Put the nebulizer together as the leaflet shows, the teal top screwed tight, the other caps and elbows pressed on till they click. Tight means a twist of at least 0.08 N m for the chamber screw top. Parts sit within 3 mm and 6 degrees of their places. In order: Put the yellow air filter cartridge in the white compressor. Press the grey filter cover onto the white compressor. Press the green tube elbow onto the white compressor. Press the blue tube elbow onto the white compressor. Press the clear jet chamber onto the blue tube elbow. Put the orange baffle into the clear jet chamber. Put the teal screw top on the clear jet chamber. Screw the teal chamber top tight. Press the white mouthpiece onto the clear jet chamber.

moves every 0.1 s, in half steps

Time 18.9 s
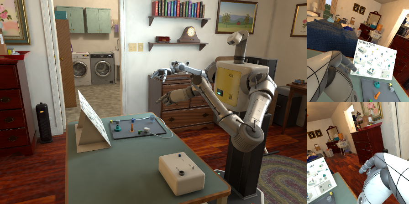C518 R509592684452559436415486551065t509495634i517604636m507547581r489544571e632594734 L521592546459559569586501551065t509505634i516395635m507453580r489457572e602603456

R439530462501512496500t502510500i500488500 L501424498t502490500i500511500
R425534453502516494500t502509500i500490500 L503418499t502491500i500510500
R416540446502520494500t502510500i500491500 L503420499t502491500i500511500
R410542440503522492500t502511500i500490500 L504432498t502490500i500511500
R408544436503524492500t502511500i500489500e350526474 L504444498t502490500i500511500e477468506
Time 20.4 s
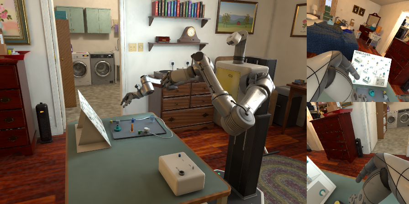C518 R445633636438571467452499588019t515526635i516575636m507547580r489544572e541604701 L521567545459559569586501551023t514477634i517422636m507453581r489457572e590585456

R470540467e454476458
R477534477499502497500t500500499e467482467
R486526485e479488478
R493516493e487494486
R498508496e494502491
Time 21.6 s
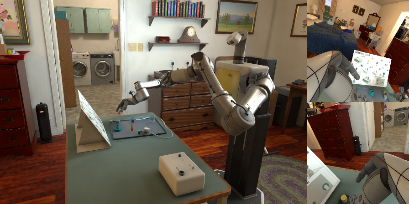C518 R439642631438572469455500589019t515526634i516575636m507547580r489544572e533599694 L521567546459559569586501551023t514476634i517422636m507453581r489457571e591585456

hold
R504496498
hold
hold
R493510495e492500490
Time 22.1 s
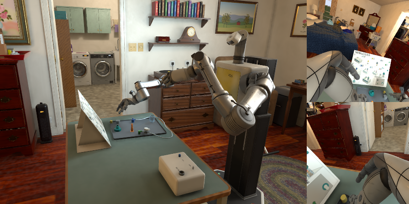C518 R439642631438572469455500589019t515526634i516575636m507547580r489544572e533599694 L521566546459559569586501551023t514476634i517422636m507453581r489457571e591585456

R484524491e483498479
R475536487e477494470
R470540484e473490465
R470540484e474494460
R471536485t500501500i500498500e475498459
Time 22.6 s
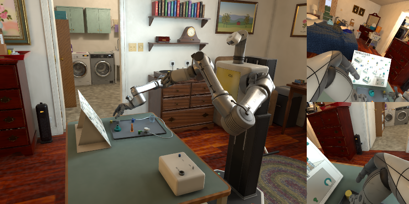C518 R432652628438572469455500589019t515526634i516575636m507547580r489544572e528597687 L521566546459559569586501551023t514476634i517422636m507453581r489457571e590585456

R476530486t501504500i500495500e479500461
R480524486i500495500e482502466
R487518491i500494500e486506471
R492512494t500503501i500494500e490504479
R497504498i500494500
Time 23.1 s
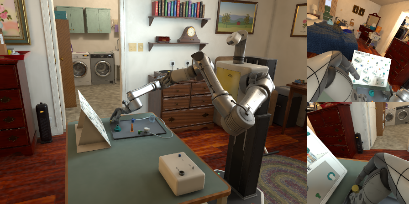C518 R427659625438572469455500589011t515531634i517568636m507547580r489544572e524597681 L521566546459559569586501551023t514476634i517422636m507453581r489457571e590585456

Rt501504500i501494500
Rt501506500i500499500
Ri500500499
Rt500504499i501493498r500500499
Rt500508497i502486496m500500497r500500497
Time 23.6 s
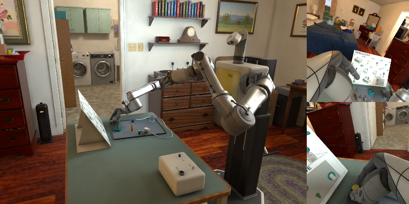C518 R426659625438572469455500589006t516535635i517566636m507547580r489544571e524597680 L521566546459559569586501551023t514476634i517422636m507453581r489457571e590585456

Rt501513495i503481494
Rt501514495i503483494m500500496r500500497
Rt501515496m500500497r500500497
R504490498t501514496i502486495m500500497r500500497
R505472493t501509498i501490497m500500497r500500497e489476495
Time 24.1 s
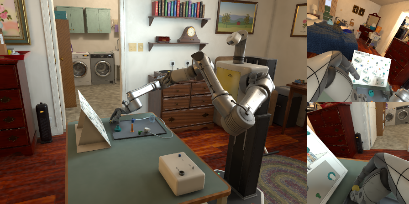C518 R427658625438572469455500589005t516534634i518563636m507547575r489544566e524597681 L521566546459559569586501551023t514476634i517422636m507453581r489457571e590585456

R509452487t500507498i500493498m500500497r500501497e483460496
R522442469502498501500t500508498i501492498m500500497r500501497
R536442445500494500500t501510497i502490497m500500497r500501497
R549448419500484500500t501511497i502488496m500500497
R557460403500476500500t501513496i502487495m500500497r500501498
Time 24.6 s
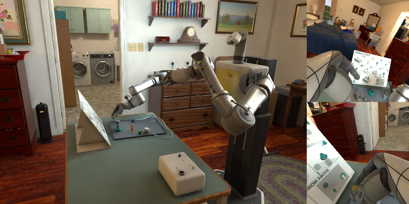C518 R433645614439572465450500587005t516534634i517563636m507548571r489545562e521589680 L521566546459559569586501551023t514476634i517422636m507453581r489457571e591585456

R561472394500472500500t501514496i502486495m500501497
R565480392501468498500t501515496i502485495r500501499
R566484390500466500500t501515495r500501499
R565486389500464500500t501515496
R564488391500464500500t501514496i502487495
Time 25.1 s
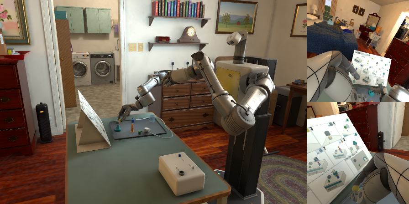C518 R450640584452572450428499569006t516534634i517563636m507549568r489547560e518588673 L521566545459559569586501551023t514476634i517422636m507453581r489457571e590585456

R565488392500462500500t501515496i502485495
R565488392498460499500t501515496
R562488392498460499500t501515496
R564488391500460500500t501515495
R564488391500460500500t501515495
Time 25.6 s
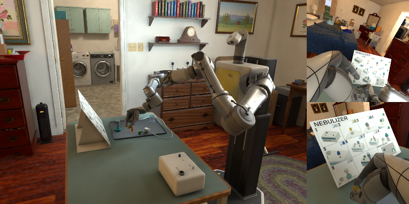C518 R468638555472572437408499540006t516534634i517563636m507549568r489547560e515589662 L522566545459559569586501551023t514476634i517422636m507453581r489457571e590585456

R564486391498460499500t501515495
R562488392498458499500t501515495i503485494
R564488391498458499500t501515495
R564488391500460500500t501515496
R562486390500460500500t501515496
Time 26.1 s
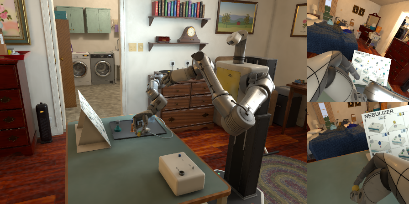C518 R485635525497572431400500504005t516534634i518562636m507549568r489547560e512588645 L522566545459559569586501551023t514476634i517422636m507453581r489457571e590585456

R562486390498460499500t501515496
R562486390498462499500t501515496
R562488390498462499500t501515496
R562486390500464500500t502515495
R562486390500466500500t502516495
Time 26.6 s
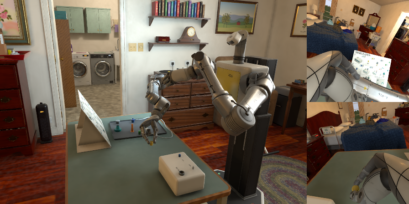C518 R502633495521573435405500469006t516534634i518562636m507549568r489547560e513583622 L522566545459559569586501551023t514476634i517422636m507453581r489457571e590585456

R562486390498468499500t502516495
R560488393497470501500t502515496
R558492399497474501500
R554494408497478501500
R546496423498486499500
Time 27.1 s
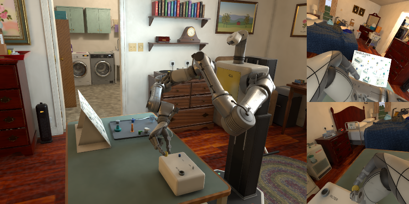C518 R519631467538573443416500445006t516534634i518562636m507549568r489547560e521580596 L522566545459559569586501551023t514476634i517422636m507453581r489457571e590585456

R539500437
R531506451497500501500
R523508463
R515508479
R510508490t502512496i501489496
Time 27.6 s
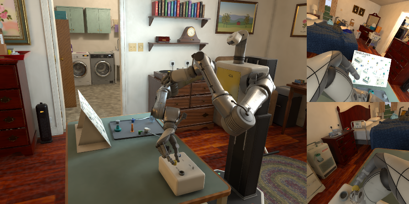C518 R527633454540572444418500443006t516534634i518562636m507549568r489547560e530583583 L522566545459559569586501551023t514476634i517422636m507453581r489457571e590585456

Rt502508498i500493498
Ri500494498m500500501r500500501
Rt502507498r500499502
Ri501493498m500499502
hold
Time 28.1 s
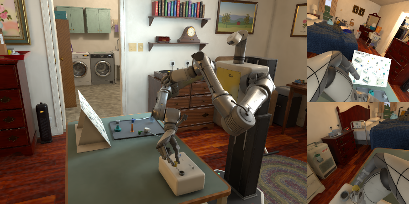C518 R527634453539572443418500443006t516534634i517563636m507548569r489546562e531583582 L522566545459559569586501551023t514476634i517422636m507453581r489457571e590585456

hold
R501496506
R500496507
hold
hold
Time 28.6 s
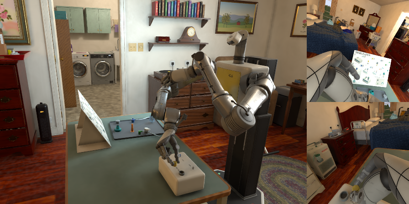C518 R526633454539572443418500443006t516534634i517564636m507548570r489546562e530583583 L522566545459559569586501551023t514476634i517422636m507453581r489457571e590585456

hold
R515496493503500502500
R525496481508498503500
R533496474509498504500i501491497
R532496476511500505500t501507499i501492498e535478453
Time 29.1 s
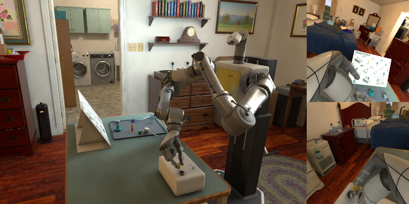C518 R531633449538576448418501442006t516534634i517563636m507548570r489546562e534581577 L522566545459559569586501551023t514476634i517422636m507453581r489457571e590585456

R524502483507500505500e529484462
R514506490503500502500i501492498
R507508497
R503506502
R502504504
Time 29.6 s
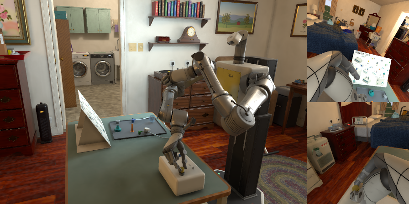C518 R533636447537578450418502442006t516534635i517563636m507548570r489546562e539579572 L522566545459559569586501551023t514476634i517422636m507453581r489457571e590585456

R504504505
R504506505
R502506504
R502506504t501508498
R502506504t502509498i502490497
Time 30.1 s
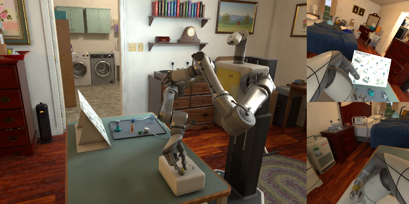C518 R533637447537578450418502442005t516535634i517564636m507548570r489546562e539580572 L522566545459559569586501551023t514476634i517422636m507453581r489457571e590585456

Rt501510497i502488496m500501499r500501499
R504504505t501511497i502486495
Rt502512496i502485494m500501498
Rt502513496i503483494r500500499
Rt501510497i502488496
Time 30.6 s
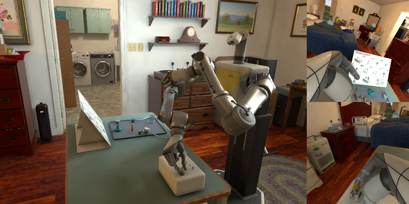C518 R534637446537578450418502442005t516535634i517563636m507549568r489547561e539581572 L522566545459559569586501551023t514476634i517422636m507453581r489457571e590585456

Rt500503499i500496499m500500501
R502504504t500499500i499500500r500500501
Ri500501500
Rt500499500
Rt500499500i500501500
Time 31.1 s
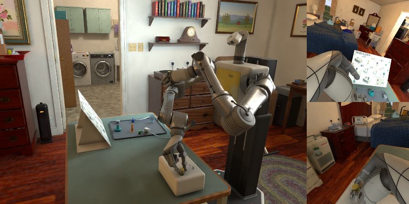C518 R534638446537578450418502442008t516533634i517565636m507549569r489547561e540581572 L522566545459559569586501551023t514476634i517422636m507453581r489457571e590585456

R503498507t499497500i499503500
Rt499494500i499508499m500499503r500499503
Ri499506499m500500504r500499505
Rt500498500m500498507r500499506
Ri500501500r500499505
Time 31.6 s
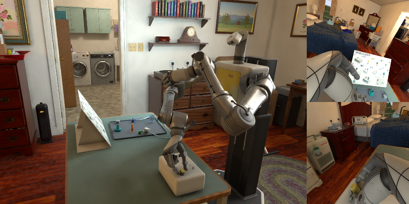C518 R533638447537578450418502442016t515528634i516573635m507547575r489545567e539581572 L522566545459559569586501551023t514476634i517422636m507453581r489457571e590585456

R503496502502500501500t500501500m499501504r500498504
R503496502505502503500t500501500m499500502r500498503
R504494501511502505500m500500502r500499502
R504494498513502506500m500499503
R504494498514502507500m500500502
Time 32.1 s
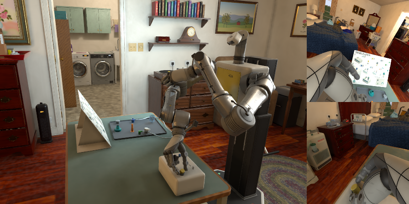C518 R534638446534583456417503444015t515529634i516573635m507547579r489543571e542578569 L522566545459559569586501551023t514476634i517422636m507453581r489457571e590585456

R506496499515504506500m500500502
R504494501513504506500
R503496502508502503500
R502496504503500502500
Re507514497
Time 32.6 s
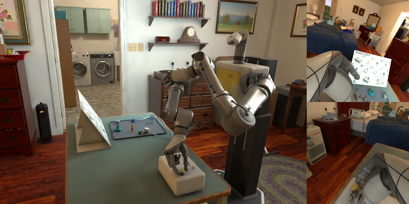C518 R534638446530587462416505445015t515529634i516573635m507547580r489543571e547576565 L522566545459559569586501551023t514476634i517422636m507453581r489457571e590585456

R502496504
R502496504502500501500t501503500i500496500e509516497
R503496502503502502500t501504500i500495500
R503498502503502502500t501504500i500495500
R502496504502500501500t500503500i500495500
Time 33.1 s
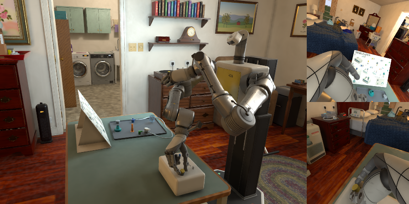C518 R534638446529588464416506446008t516533634i516568635m507547580r489543571e548578564 L522566545459559569586501551023t514476634i517422636m507453581r489457571e590584456

Rt500503500i500495500
Rt501503500i501495500
Rt500499500i500499500
Rt500505499i501494498m500500499
R502498504t501510497i502489496m500500497r500500497
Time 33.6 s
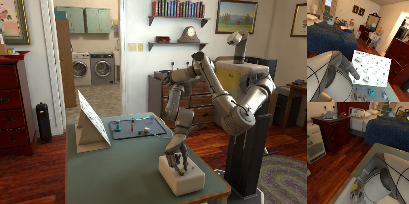C518 R534638446529588464416506446006t516534634i517564636m507547580r489543571e548577564 L522566545459559569586501551023t514476634i517422636m507453581r489457571e590584456

Rt501514496i502486495m500500496
Rt501514496r500500497
R503496502t501514496i502487496m500500497r500500497
R503492502t501514496m500500497r500500497
R502490504497500498500t501514496m500500497r500501497
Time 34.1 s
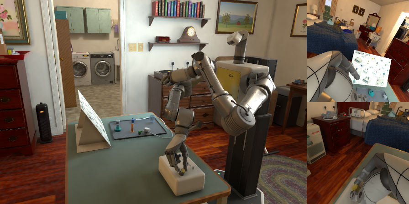C518 R534637445530588464416506446004t516535634i517564635m507547574r489543565e548577564 L522566545459559569586501551023t514476634i517422636m507453581r489457571e590584456

R500492507490500493500t501514496m500500497r500501497e485502511
R498494510484500489500t501514495m500500497r500501497e472508522
R496494512476500486500t502514495m500500497r500501497e463516533
R496496512472500481500t502514496m500500497e464526538
R496498512470500479500t501514496m500500497r500501498e469532542
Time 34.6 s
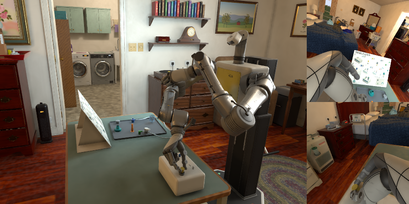C518 R533636446540576448417506445004t516535634i517564635m507547570r489545561e540579571 L522566545459559569586501551023t514476634i517422636m507453581r489457571e590585456

R498500513470500479500e474538538
R500500510470500479500t502514496m500501498r500501499e483548535
R499500509474502482500e492554529
R500500507477502484500e499558526
R503500507482500490500
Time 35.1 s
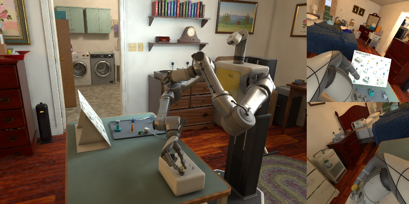C518 R533636447550555433417506444005t516535634i517564636m507548568r489546560e535589579 L522567545459559569586501551023t514476634i517422636m507453581r489457571e590585456

hold
hold
hold
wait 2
R505496506
hold
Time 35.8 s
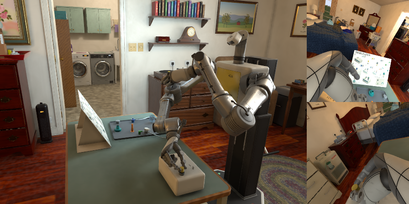C518 R533636447550553432418505444005t516535634i517564636m507548568r489546560e536592580 L522566545459559569586501551023t514476634i517422636m507453581r489457571e590585456

hold
hold
R504498505497500501500
R503498507493500503500
R503500507e501506503
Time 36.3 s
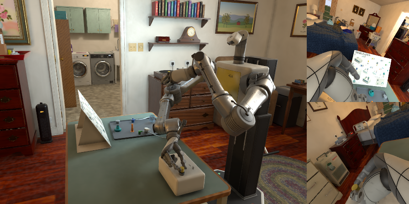C518 R533636447550552430418503443005t516535634i517564636m507548568r489546560e535593581 L522566545459559569586501551023t514476634i517422636m507453581r489457571e590585456

R504502505497502501500e502500497
R504502505e504504498
R504502505e506508499
R504502505
R505502503
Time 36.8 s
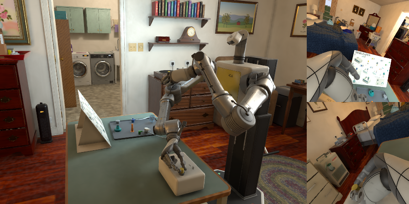C518 R533638447549551430417503444005t516535634i517564636m507548568r489546560e536592581 L522566545459559569586501551023t514476634i517422636m507453581r489457571e590584456

hold
R504498505
hold
hold
Rt502510497i501490497
R504498505t500504499i500497499
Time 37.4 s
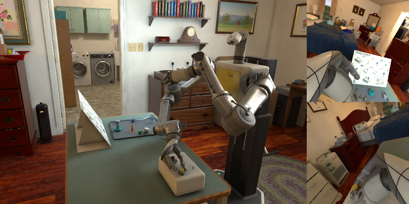C518 R533639447549551430417503444005t516535634i517564636m507548568r489546560e536593581 L522566545459559569586501551023t514476634i517422636m507453581r489457571e590585456

Rt500499500i500501500
hold
Rt500499500
Rt500499500i500501500
Rt500497500i500503500
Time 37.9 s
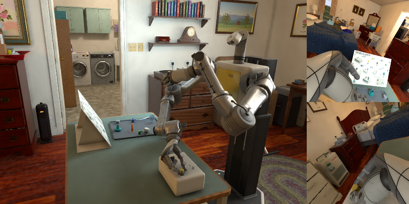C518 R533639447549551430417503444008t516533634i517566636m507548568r489546560e536594581 L522566545459559569586501551023t514476634i517422636m507453581r489457571e590585456

Rt499494500i499507500m500499503r500499503
Rt499496500m500499505r500499506
Rt500499500i499503500m500497506r500499506
R504494505m499500507r500499506
R502478508r500499505 L502486504
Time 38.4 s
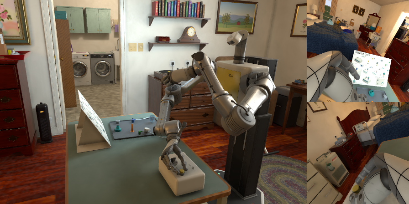C518 R533638447549551430417503444014t515529634i516572636m507546575r489544568e536594581 L522566545459559569586501551023t514476634i517422636m507453581r489457571e590585456

R497458518m500501503r500499504 L502470504
R485446539m500500502 L502456504
R474448562m500500502 L502450504
R470462574502500501500m500500502r500500501 L502458504
R475478575502502501500m500500502e453458560 L501470503
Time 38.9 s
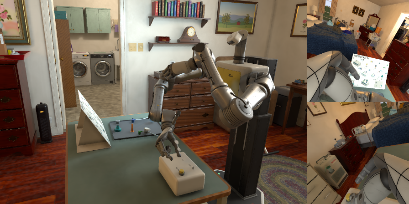C518 R526628459549552429417502444014t515529634i516572636m507546579r489544571e525573588 L522556545459559569586501551023t514476634i517422636m507453581r489457571e587577457

R479486573502504501500e457504572 L501476503
R473488578502506501500t500498500i500502499m500501501e459520581 L501480503
R463492599503504502500t499494500i500505500e459512598 L501480506
R454498616503504502500t499491500i500509500e460508614 L502484504
R448504624502506501500t499492500i500508500e466504615 L502490504
